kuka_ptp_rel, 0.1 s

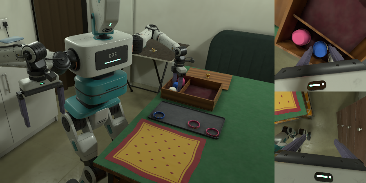R joints 40 108 -17 122 115 -102 26, 277 -426 228, 0 0 -100, 0 -100 0, 128. L joints 87 121 -99 130 -97 80 -107, 200 490 23, 0 0 -100, 89 -45 0, 69. Torso joints 288. Base. Camera 1089 -714 766, -64 61 -47, 68 74 3

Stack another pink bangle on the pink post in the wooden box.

L: PTP_REL {A1 0.13, A2 0.48, A3 3.21, A4 0.41, A5 2.09, A6 2.59, A7 -0.27}
L: GRIP(78.1)
